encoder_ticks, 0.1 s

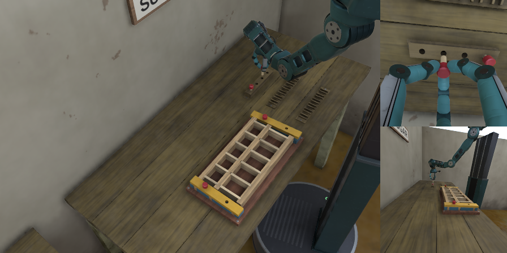R joints 39 27 71 -41 -97 -95, 380 -340 101, -1 0 -100, 65 76 -1, 14, tips 0 -15 151, 13 8 152, -14 8 152. Torso joints 842. Base. Camera 102 968 1260, 30 -57 -77, -92 -39 -7
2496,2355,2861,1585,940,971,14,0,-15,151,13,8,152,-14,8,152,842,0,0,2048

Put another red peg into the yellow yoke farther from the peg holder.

2496,2357,2880,1583,924,956,0,0,5,140,-12,-7,133,11,-7,134,842,0,0,2048
